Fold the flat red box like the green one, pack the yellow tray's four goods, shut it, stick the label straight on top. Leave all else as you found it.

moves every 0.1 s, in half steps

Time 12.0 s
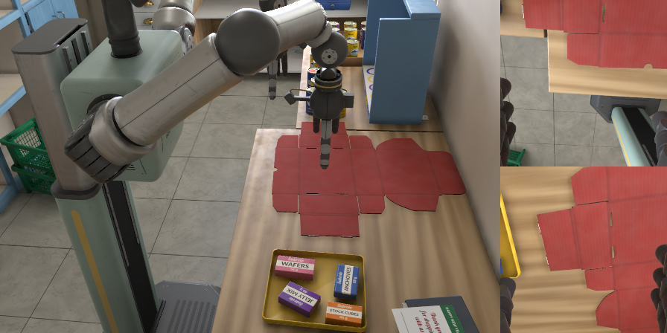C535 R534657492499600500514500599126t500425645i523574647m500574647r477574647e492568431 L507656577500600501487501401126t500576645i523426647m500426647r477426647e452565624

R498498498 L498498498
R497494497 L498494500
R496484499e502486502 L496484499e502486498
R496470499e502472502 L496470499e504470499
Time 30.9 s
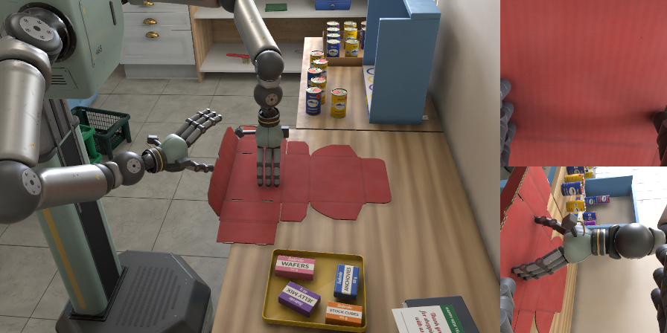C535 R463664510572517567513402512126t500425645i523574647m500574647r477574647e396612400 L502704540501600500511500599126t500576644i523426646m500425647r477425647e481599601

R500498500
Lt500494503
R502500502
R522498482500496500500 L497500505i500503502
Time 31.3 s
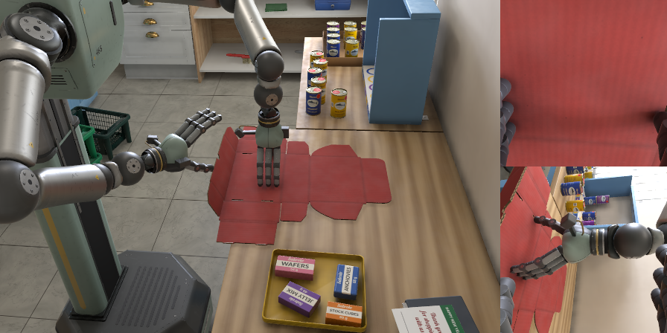C535 R463664510572517567513401511126t500424645i523574647m500574647r477574647e396612400 L502704539500600500511500599126t500577644i523426646m500426646r477426646e481599601

R552496452500492500500 L497482503500500500500
R576494427498488500500 L491476502
R589492411498486500500 L481476502t500499501i500499500m500499500r500499500
R595492412500486502500 L451486508t500503499i500498499m500499500r500499500
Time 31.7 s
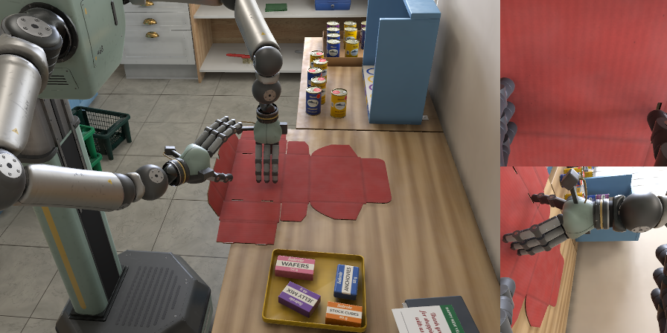C535 R478664496567517572512402513126t500424645i523574647m500574647r477574647e393603397 L501701540500600500511500599126t500572647i523428648m500427647r477427647e482597603

R601492416500486500500e531480501 L417492512
R604498429500484500500 L413498514t500503498
R604504445500482498500 L436502510500500502500t500502499
R606522456502480498500 L464512506
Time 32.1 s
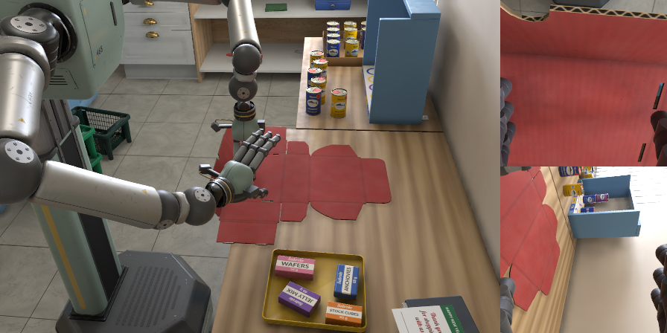C535 R497663481559517579510401513126t500424645i523574647m500574647r477574647e402601399 L486700541501600500512500599126t500574645i523426647m500426647r477426647e481599608

R602544465505480497500 L487526503
R595556470505482497500 L495528503500500500500
R577562478505484497500 L498520502500500498500
R556560490503488497500 L496510501500500492500e501498496
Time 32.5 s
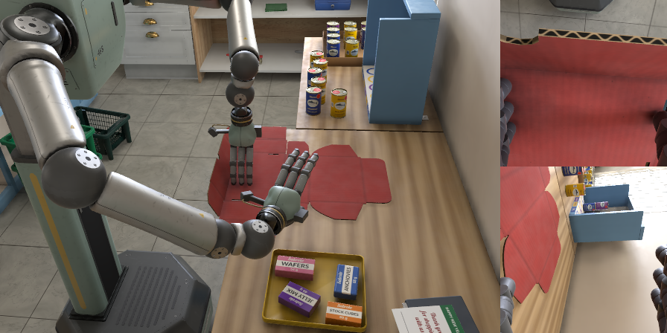C535 R520674473545512589506401510126t500424645i523574647m500574647r477574647e422614410 L483704542501600500511500599126t500576645i523426647m500426647r477426647e481601608

R539558500502494498500 L495510503497500485500
R526546504500498498500 L495510505498500479500
R513534505500498500500 L495510505497500475500
R505516503500500500500 L495510503497500477500t500498501
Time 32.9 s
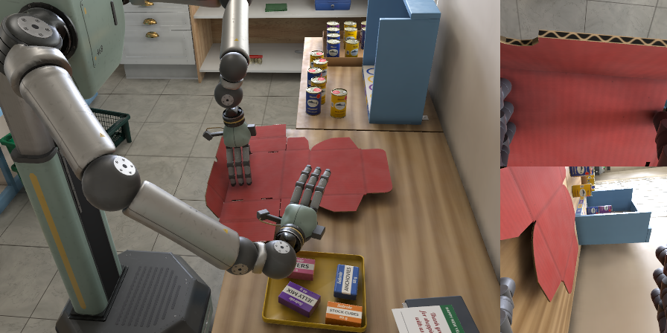C535 R526684474541510591505401509126t500424645i523574647m500574647r477574647e430626422 L483705542515599498512500599126t500577645i523426647m500426647r477426647e481601608

L495510503498498479500
L497508503499498485500
R500498500 L499508504500500492500
hold
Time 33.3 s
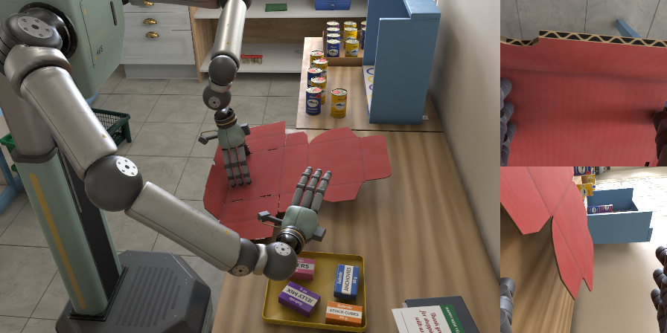C535 R527685474541510591505401509126t500424645i523574647m500574647r477574647e430627423 L482705542526597497511500599126t500577645i523426647m500426647r477426646e480602607

Lt500497501
hold
Lr500501500
Lm500501500
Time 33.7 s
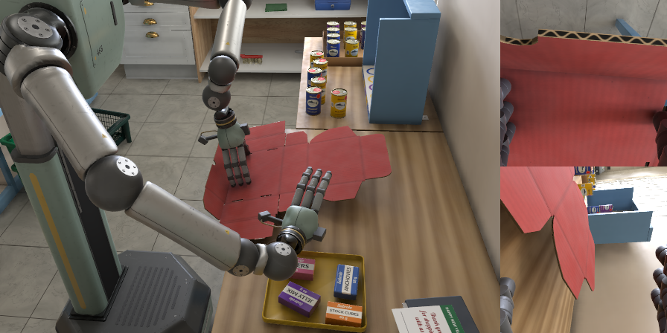C535 R527685474541510591505401509126t500424645i523574647m500574647r477574647e430627423 L482705542526597497511500599126t500576645i523426646m500426646r477426646e481602607

R502498502
hold
Lm500501501r500501501
hold
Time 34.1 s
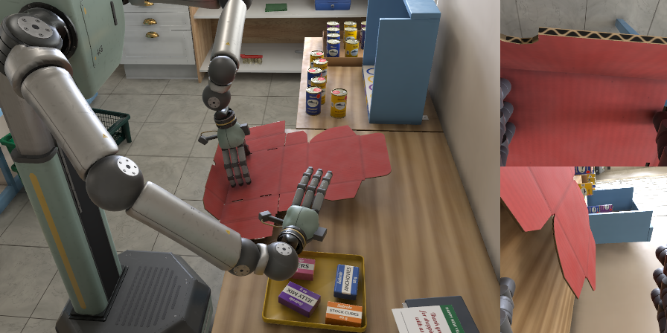C535 R527685474541510591505401509126t500424645i523574647m500574647r477574647e430627423 L482705542526597497511500599126t500576644i523426646m500425646r477425646e481602607

Lt500497502
R500500508t500502500i500498500m500498500r500498500 Lr500502501
R503504533500498498500t500505500i500495500m500495500r500495500 Lt500496502
R506508565501498494500t500508500i500492500m500492500r500492500
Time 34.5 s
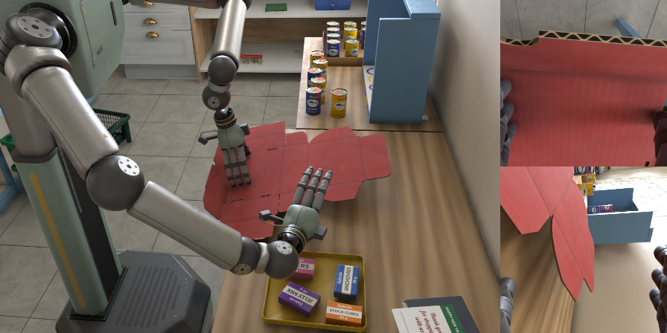C535 R527685475541510591504401509126t500426645i523572647m500572647r477572647e431627424 L482705542526597497511500599126t500576645i523426647m500426647r477426647e481602607

R509510588500498492500t500510500i500490500m500490500r500490500
R509510596500496492500t500510500i500490500m500490500r500490500 Lm500502500
R510508592499496494500t500508499i500490499m500490499r500490499
R508508575499498496500t500507499i500490499m500490499r500490499e526512541 L502508502500500502500t500496501
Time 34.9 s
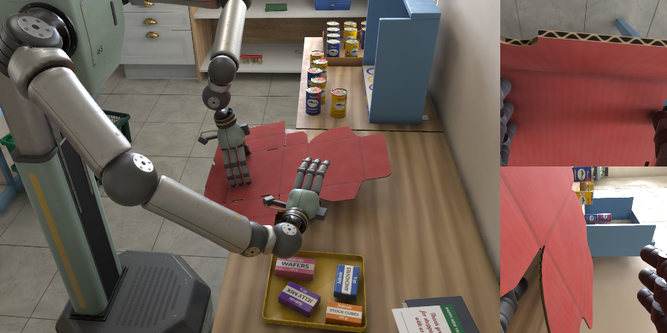C535 R530688495539507592498400509103t500438646i523559647m500559647r477559647e435631431 L482705542526597497511500599126t500576645i523426646m500426646r477426647e481602607

R503506550t500506499i500489500m500489500r500489500 L502508502500500510500
R501506525500500498500t500507499i500489500m500489500r500489500 L503508503502500519500
R501506506t500507499i500488500m500488500r500488500 L506510501504500528500
R500504502500500498500t500508500i500488500m500488500r500488500 L506512501504500529500m500502501
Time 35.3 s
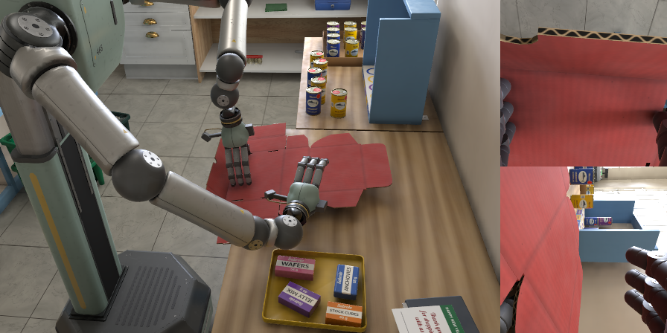C535 R530689502539507592497400509086t500444645i523547647m500547647r477547647e438632435 L483705542517599498512500599126t500576644i523426646m500426646r477425647e481601608

R496498501499498494500t500496500i500488500m500488500r500488500 L503514503503500525500
R489494502496494489500t500501501i500500501m500500501r500500501 L502516500502500519500r500503501
R477484503493488478500t500512501i500498500m500498500r500498500 L502516502m500501501
R467474503491484465500t500526499i500494499m500494499r500494499 L500516502503500505500t500495502m500499500
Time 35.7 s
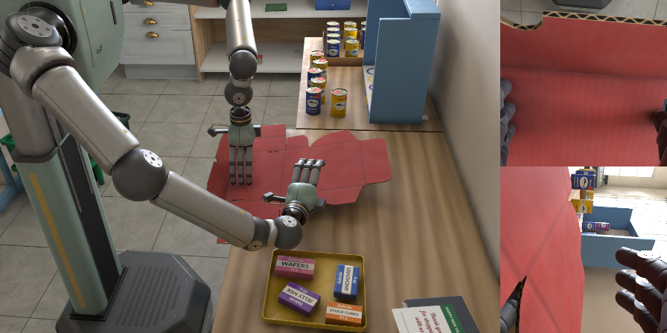C535 R528688502535505593487401511075t500446645i523538647m500538647r477538647e438632435 L483704542501600499512501599126t500576644i523426647m500427647r477425646e480601609

R458474503489480457500t500533497i500488498m500488498r500488498 Lr500504501
R456480505487476456500t500526496 L500518500r500505502
R458492505487476458500t500530491i500481496m500481496r500481496 Lt500496502
R458504503486476462500t500498500i500504501m500504501r500504501 Lr500507503
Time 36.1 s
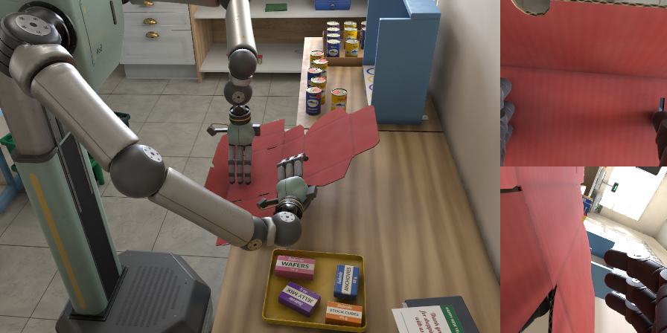C535 R521684503523505597458411514041t500469644i523528645m500528645r477528645e439628433 L483704542501600497513503599126t500575645i523426647m500426647r477423645e480601610

R462508504483478464500t500491502
R464510504480478463500t500485503 Lt500496502r500508504
R466512507476478462500t500491502 Lr500508504
R466512507474480461500 Lr500509504
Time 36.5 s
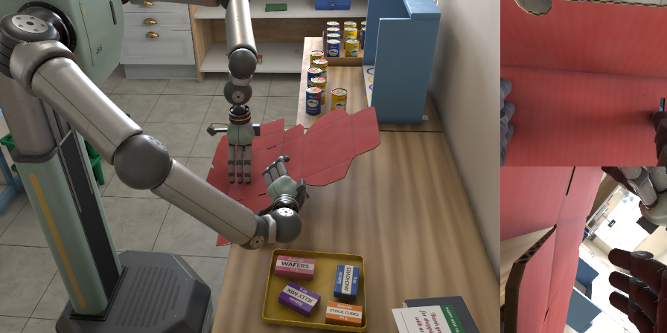C535 R512687504508516598429431517054t500460645i523532646m500532646r477532646e443621432 L483704542501600496513503599126t500576645i523426647m500426647r477424645e480601610

R468516507471482457500t500501500
R470520508469484454500t500504500e525422489 Lr500509504
R476520507466488451500t500505499e516418483
R478520505464494451500t500506499e507418479 Lr500510504
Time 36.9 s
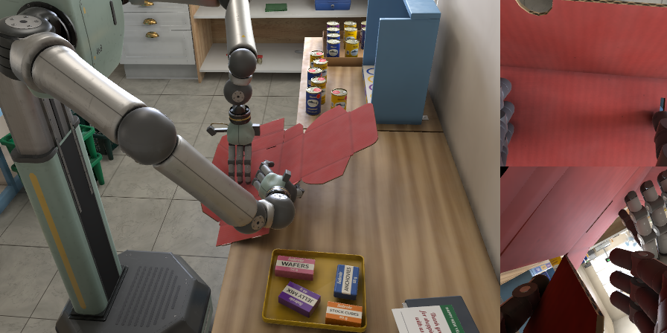C535 R506691505505533594411458519056t500459646i523532646m500532646r477532646e448605429 L483704542501600496513504599126t500576645i523426647m500426647r477424646e480601610

R480518506464504457500t500508499e497432477
R481518510465514464500t500509499e484450470 Lr500511504
R482516517464524467500t500509499e475470466
R483512521465532472500e467494464
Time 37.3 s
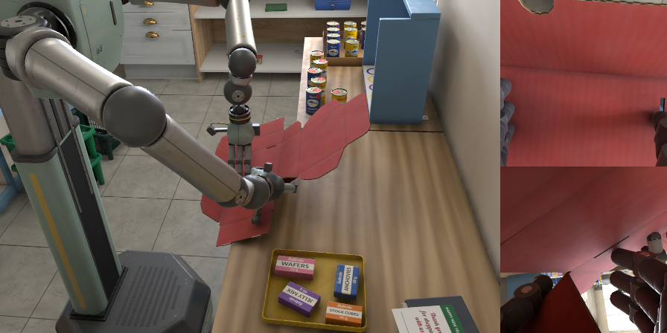C535 R503695506526554580406496533054t500461645i523534646m500532646r477532646e445594423 L483704542501600496513504599126t500576645i523426647m500426647r477424646e480601611

R484514519472528479500t500506499i500498501m500498500r500498500e471514473 Lr500512505
R488514516480518487500t500511498i500496501m500495499r500495499e479522483
R495518511489510494500t500515497i500496501m500492499r500492499e489524494 Lt500494502r500511504
R496520509t500512498i500499501m500495499r500495499e492530498
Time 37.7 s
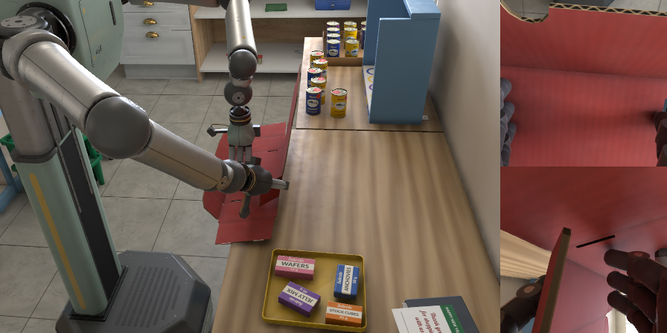C535 R501697508542562567412511545045t500466644i523527645m500528646r477528646e440597418 L483704542501600498512502599126t500577644i523426647m500426647r477426647e480601609

R497522505t500508499i500499501m500496500r500496500e496526501 Lt500493503
R497524505t500503500i500501501m500500501r500500501e496524501
R497518503t500501501m500501501r500501501e494526501 Lt500492503r500511503
Rt500499500i500503502m500502500r500502500e492520498
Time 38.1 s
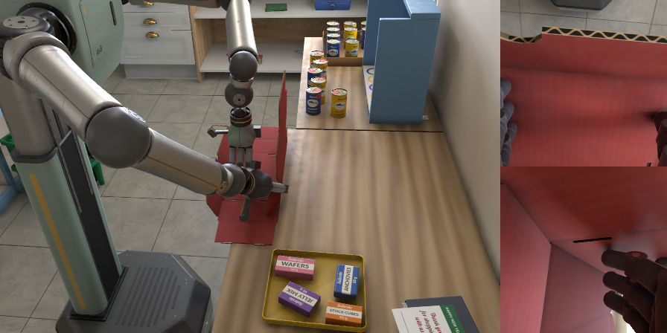C535 R501700508542561567412511546040t500469644i523525644m500526646r477526646e439601418 L483704541501600500512500599126t500577644i523426647m500426647r477427647e481601607

Rt500499500i500504502m500502500r500502500 Lt500491503
R498512502m500502500r500502500
Rt500500501i500505502 Lr500509503
Lt500491504
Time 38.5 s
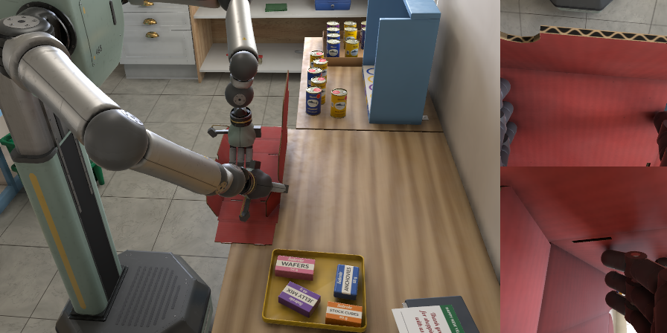C535 R501700508542561567412512546045t500466645i523525644m500528646r477528646e438601418 L483704542501600500512500599126t500577644i523425646m500425646r477427647e481601607

R498512502498502498500m500501500r500501500 L501510506500496502500t500492502i500503500m500502500r500507501
R496514501499502496500t500501499 L501480513496482499500t500492501i500506500m500506500r500507500
R494516499497502493500t500501499e490524498 L503444521490466498500t500489501i500509501m500509501r500508500
R493520496498502491500e483530494 L505412524486456497500t500490500i500510500m500510500r500507499e495458569
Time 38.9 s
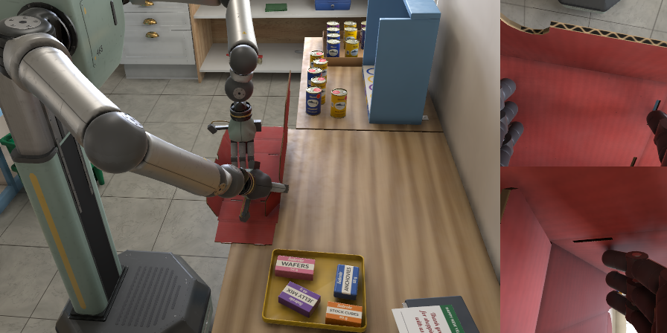C535 R501700508544560567412514546047t500464645i523526644m500529646r477529646e437602417 L484699543502600497499503600120t500569645i523431647m500431647r477434647e480599613

R492522492498502491500e483532494 L502406527484452498500t500491500i500510500m500510500r500508500e488456573
R492524490496502491500i500505503e484530497 L503426533482450500500t500492500i500511500m500511500r500510500e479472584
R492526490495502493500m500501500r500501500e486528497 L501450541476448505500t500494500i500511500m500511500r500510500e463492600
L497470559468448513500t500494500i500511500m500511500r500511500e440506632
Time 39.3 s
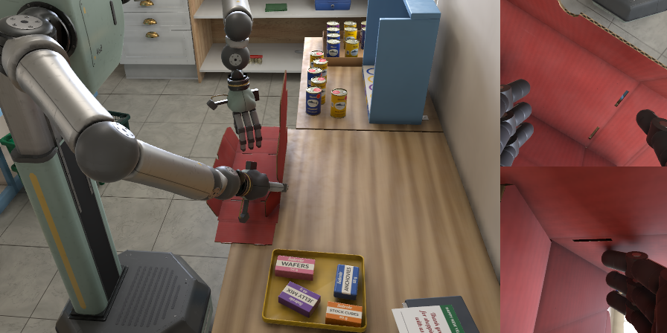C535 R501700508547558567413518545049t500463645i523525644m500529646r477529646e433606415 L484683550505599484463517592098t500560646i523444647m500444647r477445647e476593632

L489478576458444522500t500494500i500511500m500511500r500511500
L483484584453446527500t500493499i500511500m500511500r500511500
R494526489 L479488585451448528500t500492499i500505500m500504500r500504500
L478490583448450532500t500491499i500505500m500504500r500505500
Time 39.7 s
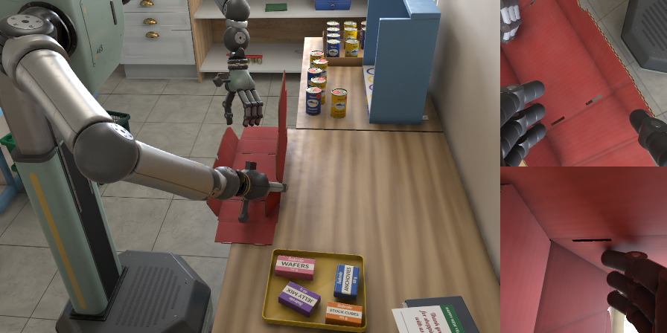C535 R501700508547558567413518545049t500463645i523525644m500530646r477530646e433606415 L481680564501591458431531565080t500554645i523456647m500456647r477456647e451596665

L477492577445452535500t500491500i500504500m500504500
L477500558449458534500t500501500i500501500m500501500r500501500
L480512536454466533500t500488499i500508499m500508499r500508499
L482540518455474535500t500500499i500501500m500502500r500501500
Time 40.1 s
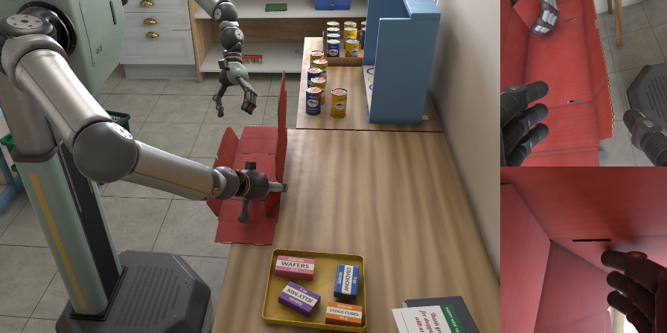C535 R501700508547558567413519546049t500463645i523525644m500530646r477530646e433606415 L475679579501566424406526522070t500547645i523460647m500459647r477460647e426596680

L483570511454478539500t500497500
L484584507457480536500t500499500
L487582505463482531500m500499500e524560477
L502556502475484521500
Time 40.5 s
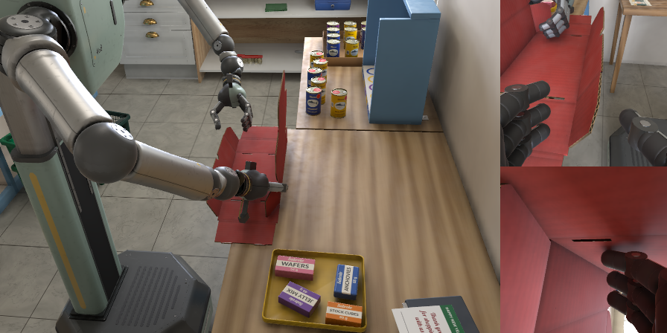C535 R501700508547558567413518545049t500463645i523525644m500530646r477530646e433606415 L472695581500539408400504502065t500543645i523460647m500461647r477460647e428606677

L524524501488484510500
L548506496497482503500
L567500492500484500500
L570498481500486498500
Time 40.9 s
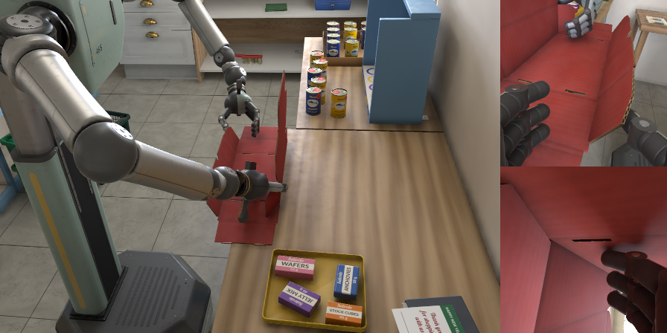C535 R501700508547558567413519546049t500463645i523525644m500530646r477530646e433606415 L480698581508534406400499491064t500542645i523460647m500460647r477460647e430611674

L562498469500488498500
L548498449502496500500
L530498429502506500500
L513498415500520498500t500498501e559518456
